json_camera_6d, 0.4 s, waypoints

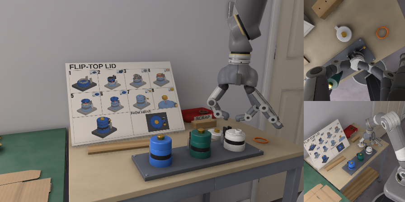R 255 58 670, -2 97 26, 95 10 -31, 17, tips 0 -22 158, 30 124 157, 0 19 160, -30 122 159. Base. Camera 303, 0 -97 -22
{"arm": {"position": [0.255, 0.058, 0.670], "rotation": [0.323, -0.237, 0.916, 0.946, 0.100, -0.308], "gripper": 0.017, "thumb": [0.000, -0.022, 0.158], "index": [0.030, 0.124, 0.157], "middle": [0.000, 0.019, 0.160], "ring": [-0.030, 0.122, 0.159]}, "base": [0.000, 0.000, 0.000]}

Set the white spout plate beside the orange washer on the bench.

{"arm": {"position": [0.263, 0.069, 0.633], "rotation": [0.406, -0.203, 0.891, 0.914, 0.088, -0.396], "gripper": 0.017, "thumb": [0.000, -0.022, 0.158], "index": [0.030, 0.125, 0.158], "middle": [0.000, 0.020, 0.161], "ring": [-0.030, 0.126, 0.157]}, "base": [0.000, 0.000, 0.000]}
